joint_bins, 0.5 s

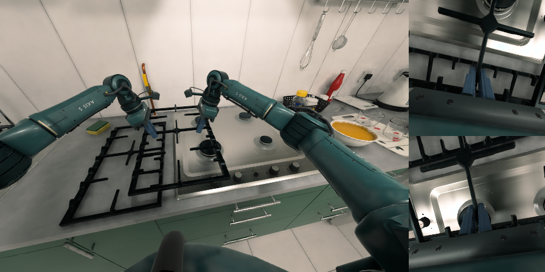R joints 80 20 -65 63 -93 92 -50, 588 -84 117, 0 34 -94, 100 0 0, 8. L joints 84 23 -73 63 -87 88 -51, 588 98 117, 0 -33 -95, -100 0 0, 8. Torso joints 412. Base. Head -11 38. Camera 116 -16 452, 77 -15 -62, -19 -98 0

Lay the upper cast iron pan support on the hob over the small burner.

128 128 128 128 128 128 128 0 128 128 128 128 128 128 128 0 128 128 64 128 128 128
